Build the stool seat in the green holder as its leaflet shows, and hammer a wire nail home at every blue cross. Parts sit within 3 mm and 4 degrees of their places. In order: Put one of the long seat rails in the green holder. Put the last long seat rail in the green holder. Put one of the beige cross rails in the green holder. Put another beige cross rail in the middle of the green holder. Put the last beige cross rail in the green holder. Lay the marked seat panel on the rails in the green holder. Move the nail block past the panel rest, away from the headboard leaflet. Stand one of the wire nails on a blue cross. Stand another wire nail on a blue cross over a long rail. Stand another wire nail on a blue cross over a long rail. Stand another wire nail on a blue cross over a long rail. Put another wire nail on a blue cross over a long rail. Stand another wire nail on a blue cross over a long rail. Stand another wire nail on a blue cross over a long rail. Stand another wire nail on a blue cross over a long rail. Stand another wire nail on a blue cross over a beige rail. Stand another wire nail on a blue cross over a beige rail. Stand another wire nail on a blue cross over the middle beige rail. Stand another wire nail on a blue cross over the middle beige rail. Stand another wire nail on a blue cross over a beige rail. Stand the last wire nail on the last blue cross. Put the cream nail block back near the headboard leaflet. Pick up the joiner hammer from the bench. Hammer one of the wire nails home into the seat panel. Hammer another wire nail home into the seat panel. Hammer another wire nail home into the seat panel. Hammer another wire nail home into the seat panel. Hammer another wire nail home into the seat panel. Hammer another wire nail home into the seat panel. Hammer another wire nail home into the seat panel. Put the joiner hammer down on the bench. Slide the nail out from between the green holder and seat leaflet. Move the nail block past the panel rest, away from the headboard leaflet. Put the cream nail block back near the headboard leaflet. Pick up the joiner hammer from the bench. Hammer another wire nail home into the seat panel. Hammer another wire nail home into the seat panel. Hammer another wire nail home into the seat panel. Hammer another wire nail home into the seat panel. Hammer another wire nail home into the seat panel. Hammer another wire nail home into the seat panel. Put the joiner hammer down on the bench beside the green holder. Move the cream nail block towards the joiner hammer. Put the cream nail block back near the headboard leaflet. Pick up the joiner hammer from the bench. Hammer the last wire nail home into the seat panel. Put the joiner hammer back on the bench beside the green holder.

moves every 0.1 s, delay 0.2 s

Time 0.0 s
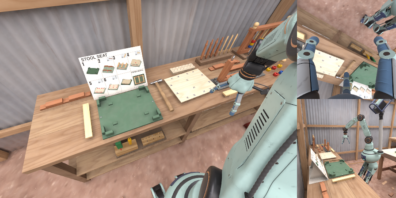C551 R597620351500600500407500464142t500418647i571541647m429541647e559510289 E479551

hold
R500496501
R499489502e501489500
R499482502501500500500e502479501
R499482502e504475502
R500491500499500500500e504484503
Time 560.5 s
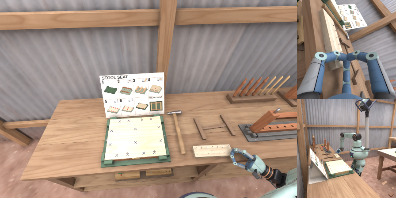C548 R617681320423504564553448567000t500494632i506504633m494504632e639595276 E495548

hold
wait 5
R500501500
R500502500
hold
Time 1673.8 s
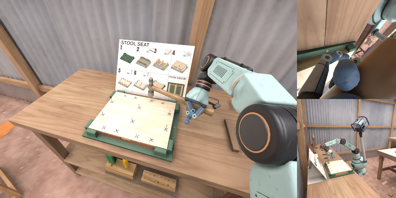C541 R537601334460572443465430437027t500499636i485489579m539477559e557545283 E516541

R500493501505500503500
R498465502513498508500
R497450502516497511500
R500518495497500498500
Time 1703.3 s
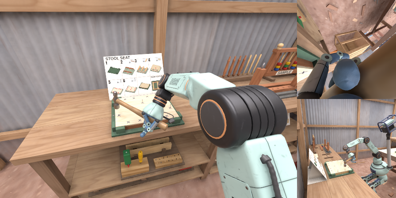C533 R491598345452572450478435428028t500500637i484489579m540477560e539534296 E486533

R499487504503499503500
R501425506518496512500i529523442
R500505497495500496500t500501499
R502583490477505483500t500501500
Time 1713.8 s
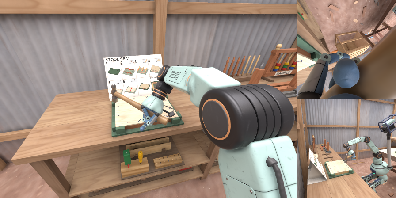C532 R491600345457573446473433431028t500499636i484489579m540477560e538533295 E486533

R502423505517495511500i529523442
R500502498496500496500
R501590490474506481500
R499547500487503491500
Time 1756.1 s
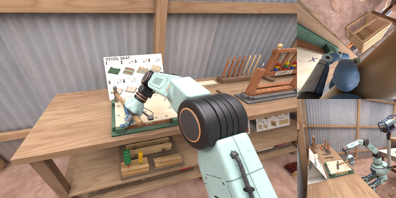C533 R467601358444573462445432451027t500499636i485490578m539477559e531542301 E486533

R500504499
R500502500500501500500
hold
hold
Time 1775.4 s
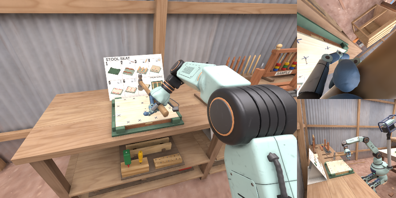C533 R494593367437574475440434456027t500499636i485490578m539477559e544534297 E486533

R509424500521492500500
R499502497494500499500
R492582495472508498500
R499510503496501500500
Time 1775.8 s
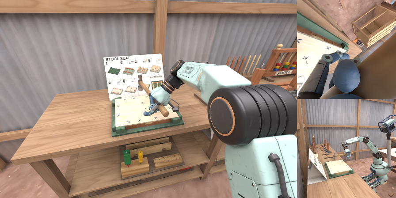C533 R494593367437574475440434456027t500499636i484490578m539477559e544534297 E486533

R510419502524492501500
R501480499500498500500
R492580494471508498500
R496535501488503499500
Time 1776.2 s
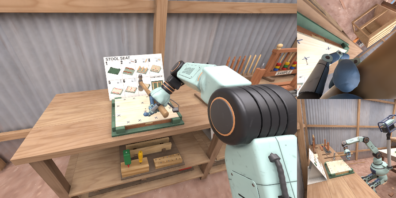C533 R494591367437574477440434454027t500499636i484490578m539477559e544534297 E486533

R509421504524492501500
R503461499506496500500
R493570495474507498500
R495554500482505499500
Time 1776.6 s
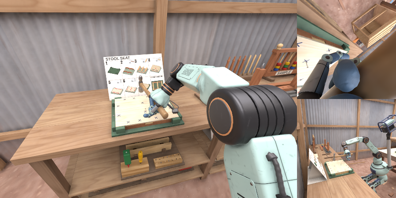C533 R494596366437573475439433457027t500499636i485489578m539477559e544534297 E486533

R507433506521493502500
R506444499512494500500
R495554494480505498500
R491582499473508499500
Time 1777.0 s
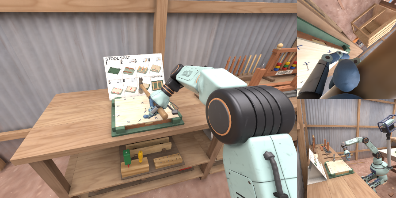C533 R494592367437574476440434455027t500499636i485490578m539477559e544535298 E486533

R500495505501499501500
R506452501509495500500
R503468503
R501495502
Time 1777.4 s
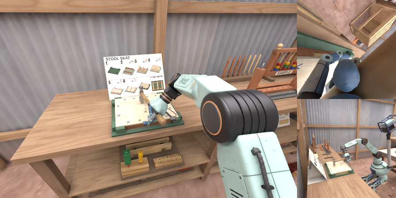C533 R493607366436571470438430466027t500499636i485489579m539477559e543539301 E486533

R499504500498500500500
R499503499
R500501500
hold
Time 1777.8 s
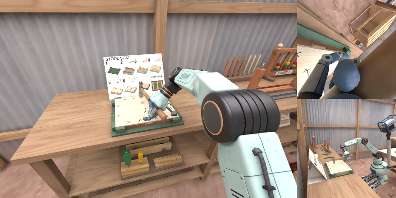C533 R493601366437571469438430465027t500499636i485489578m539477559e543539301 E486533

hold
hold
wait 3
R505466500512497500500
R507450499517495500500
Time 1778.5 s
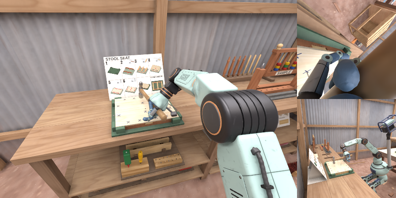C533 R493601366437571468439429465027t500499636i485489578m539477559e543539302 E486533

R499520494495503499500
R490599493470511498500
R496537501490503499500
R510425503525492501500
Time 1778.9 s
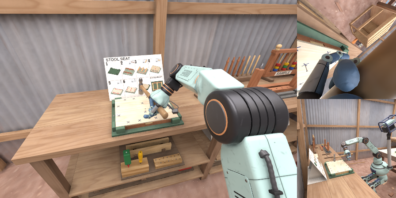C533 R493603365437571467437429468027t500499636i485489578m539477559e543537300 E486533

R503463499506496500500
R492572494474507498500
R494555500481505499500
R507435506520493501500
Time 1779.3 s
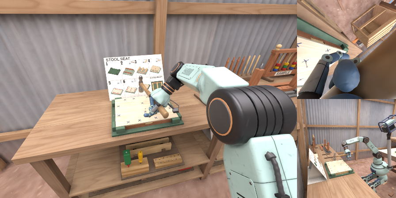C532 R494594367437573474439433458027t500500636i485489578m539477559e543535299 E486533

R506446498511494500500
R494552494480505498500
R492569499476506498500
R504460505512495501500
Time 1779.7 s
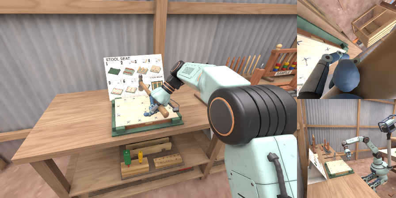C533 R494593366437574475439434457027t500500636i485489578m539477559e544534298 E486533

R509433498516493500500m443528457
R497526496488504499500
R492578498474508498500
R501486504504498501500i529523442
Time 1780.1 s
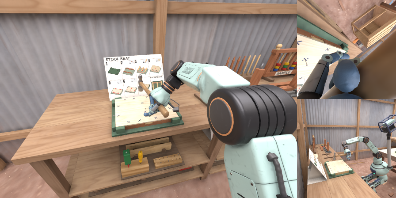C532 R494595366437573473439433459027t500500636i485489578m539477559e543534298 E486533

R510426499519492500500
R499503497493500499500
R491581496472508498500
R498511503496501500500
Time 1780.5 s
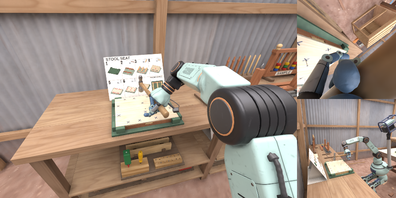C533 R494593366437574475439433457027t500499636i484490578m539478559e544534298 E486533

R511421502523492500500
R502480498499498500500
R492581494470508498500i529523442
R496535501488503499500
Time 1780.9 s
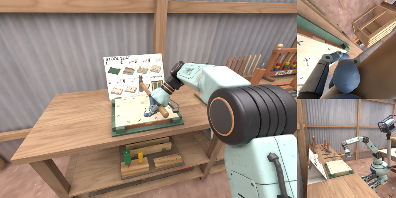C533 R494594366437574475439434456027t500499636i484489578m539477559e544534297 E486533

R509423504524492501500
R503461498505495500500
R492572494473507498500
R494554500481505499500m443527459
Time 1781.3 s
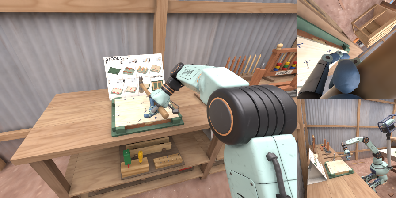C533 R494591367437574476440434454027t500499636i484490578m539477559e544534298 E486533

R507435506520493502500
R506445499511494500500
R495551494480506498500
R492569498477507499500
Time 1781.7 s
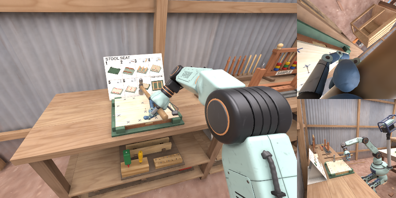C533 R494593366437574475440434456027t500499636i485490578m539477559e544536299 E486533

R504458505513495501500
R508433499516492500500
R497526496488503499500
R492577497474508498500
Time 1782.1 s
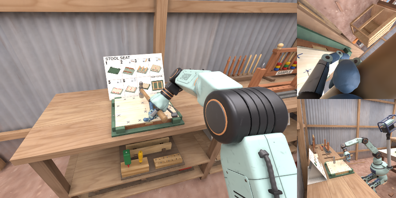C533 R494595366437573474439433458027t500499636i485490578m539478559e543537299 E486533

R501486504504498501500
R510425500520492500500
R499503498493501499500
R491581496472508498500
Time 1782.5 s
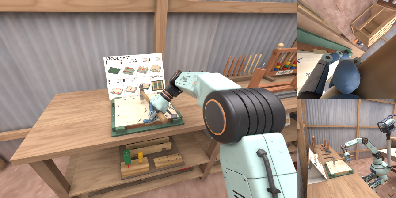C533 R494598366437573473439432459027t500499636i484490578m539478558e543537300 E486533

R498511503496500500500
R511421501523492500500
R502481498500498500500
R492580494471508498500
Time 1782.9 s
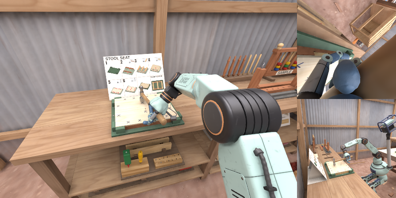C533 R493606365437571470437430466027t500499636i485489579m539477558e543538300 E486533

R496534502488503499500
R509422504524492501500
R503462498505496500500i528524442
R493570494474508498500
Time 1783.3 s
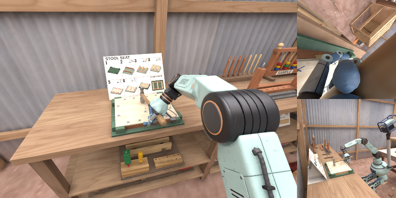C533 R493603365437572471438431464027t500499636i485490578m539477558e543539301 E486533

R494554500482505499500
R507434506520493502500
R506445499511494500500m443528458
R495550495480505498500
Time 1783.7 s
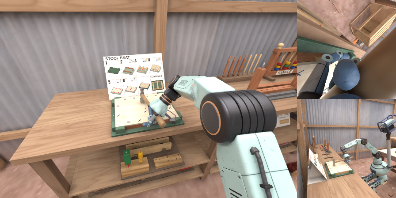C533 R493606365437571469437430466027t500499636i485489578m539477559e543540301 E486533

R491582498473508499500
R500498505501499501500
R506453501509495500500
Ri528524442
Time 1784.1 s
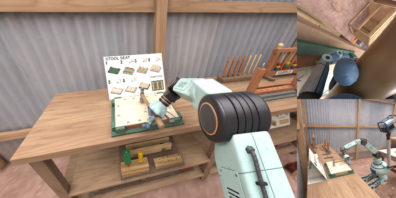C533 R492612365435569467437428472027t500499636i485489578m540477562e543542303 E486533

R501495501498500500500
R500504501497500500500
R500503500499500500500
hold
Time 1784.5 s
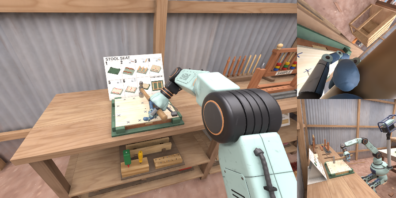C533 R493601366437571469438430464027t500500636i485489578m539477559e543538301 E486533

hold
Ri529523442
hold
hold
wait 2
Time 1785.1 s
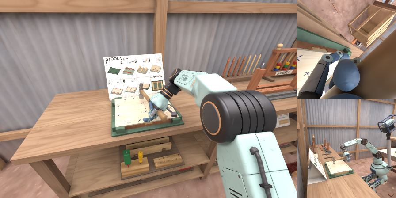C533 R493602366437570467438429467027t500500636i485489578m539477559e543540302 E486533

R504465500514497500500
R506448500519495500500
R499518495496502499500
R490599493470510498500
R496538501490503500500
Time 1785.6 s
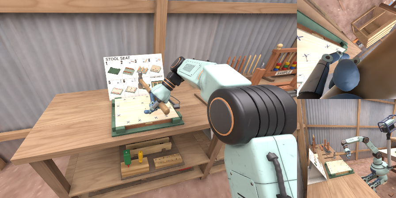C533 R494590367438574474439434456027t500499636i485489578m539477559e544534298 E486533

R510423504525492501500
R503463498506496500500m443527459
R492573494474508498500
R494556500481505499500
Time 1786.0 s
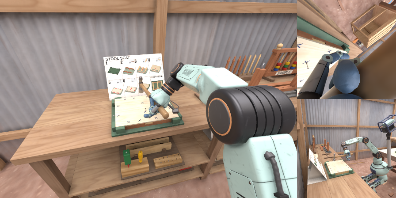C533 R494591367437574476440434455027t500499636i484490578m539477559e544535298 E486533

R507435506520493501500
R506446499511494500500
R494553494480506498500
R492570498476507498500
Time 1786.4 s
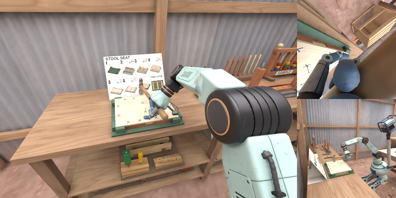C533 R494598366437573472439432460027t500499636i485490578m539477559e544536298 E486533

R504459505512495501500
R509434499516492500500
R497525496488503499500
R491577497474508498500
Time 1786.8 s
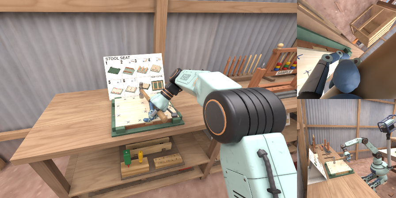C533 R494595366437573473439433458027t500499636i484490578m539478559e543537299 E486533

R501486504504498501500
R510426500519492500500
R499503498493500499500i529523442
R491582496472508498500m443528459
